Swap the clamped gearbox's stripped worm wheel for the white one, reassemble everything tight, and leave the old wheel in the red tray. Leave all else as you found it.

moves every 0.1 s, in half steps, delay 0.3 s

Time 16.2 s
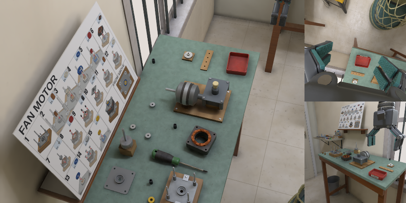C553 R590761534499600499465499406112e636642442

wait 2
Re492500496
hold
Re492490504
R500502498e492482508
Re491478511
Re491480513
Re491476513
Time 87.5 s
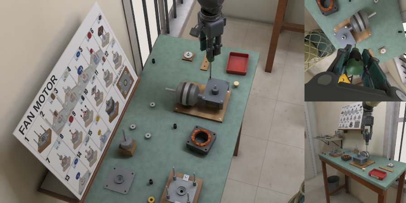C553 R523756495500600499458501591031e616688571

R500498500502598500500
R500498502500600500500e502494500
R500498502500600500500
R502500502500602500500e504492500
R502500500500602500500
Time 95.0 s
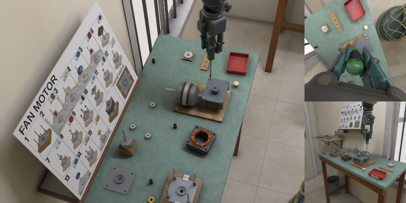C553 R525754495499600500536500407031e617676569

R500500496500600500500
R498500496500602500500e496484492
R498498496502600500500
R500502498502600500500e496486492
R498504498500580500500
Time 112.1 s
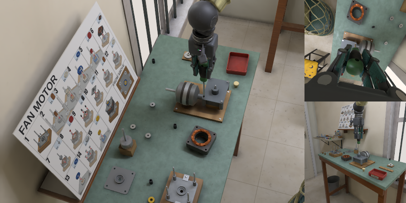C553 R516756472501600500407501538031e597655548

R502504498500444500500e501520510
R502504498500426500500
R502504500498410500500e503530518
R502504502498400500500e503532520
R502504502498394500500e503532518
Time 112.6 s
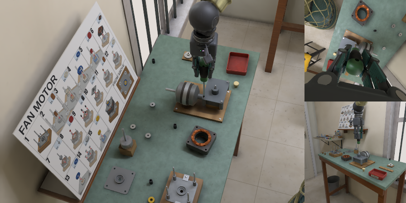C553 R516756472500600500401500514031e597657549

R502504502500394500500e503530516
R502504502500394500500
R502504502500392500500e503528514
R502504502500394500500
R500504502500394498500e501528512
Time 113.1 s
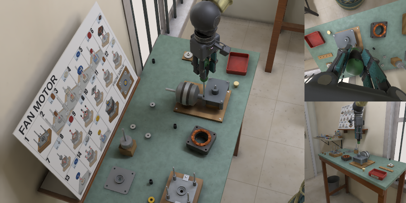C553 R517756472499600501428500430031e598663553

R500504502500394498500
R500504502500396498500e503524512
R500504502500398500500e503526512
R498504502500398500500e501526510
R498504502500398498500
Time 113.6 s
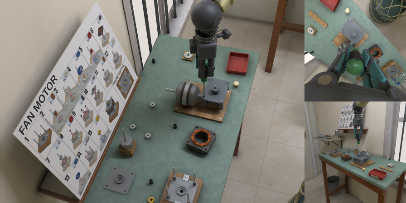C553 R517756473498600500518500402031e599669556

R498504502500398498500e500522508
R498504502500398500500
R498504502500396500500e498520504
R498504500500398500500e496526504
R498504500500398500500
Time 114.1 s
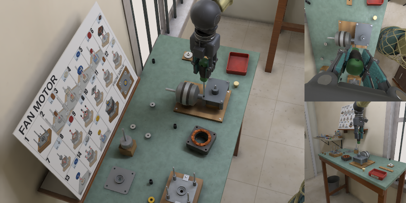C553 R517756473498600499590501457031e599675558

R498504500500396500500e496520502
R498504498500394500500
R498504498500394500500e496518502
R498504498500394500500
R500504498498394500500e498518502
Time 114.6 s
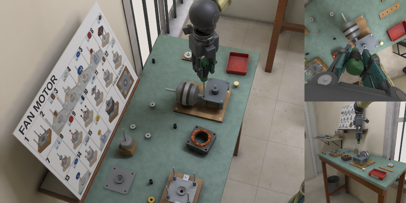C553 R516756474499600499587501549031e599680559

R500504498500394500500e496524502
R500504498500394500500
R500504498498394500500e498516502
R502502498500406500500
R502494500500446500500
